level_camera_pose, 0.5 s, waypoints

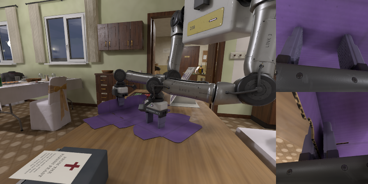R -109 217 783, 0 100 0, 66 0 -75, 9. L 80 247 563, 0 100 0, -65 0 76, 60. Base. Camera 262, 0 18 98, 100 0 0
R473554446500600500566500425009 L520562391500600500435500576060 B500500500

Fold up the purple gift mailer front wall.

R472554446500600500566500425000 L520558390500600500435500576020
